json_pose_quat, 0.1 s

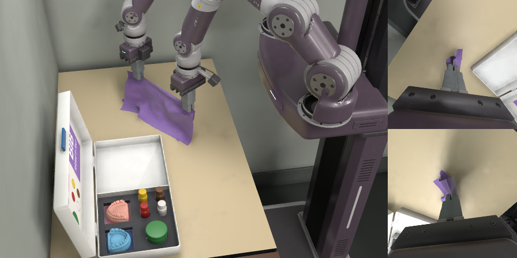R 487 -264 117, 0 0 -100, -78 -63 0, 2. L 355 -81 119, 0 0 -100, 82 58 0, 2. Base. Camera 530 1082 1088, -12 -73 -67, -99 16 0
{"right": {"position": [0.487, -0.264, 0.117], "rotation": [0.002, -0.903, 0.430, 0.000], "gripper": 0.002}, "left": {"position": [0.355, -0.081, 0.119], "rotation": [0.001, 0.460, 0.888, 0.002], "gripper": 0.002}, "base": [0.000, 0.000, 0.000]}

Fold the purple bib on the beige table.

{"right": {"position": [0.454, -0.289, 0.081], "rotation": [0.000, -0.903, 0.430, -0.004], "gripper": 0.005}, "left": {"position": [0.320, -0.104, 0.081], "rotation": [-0.001, 0.460, 0.888, 0.000], "gripper": 0.000}}
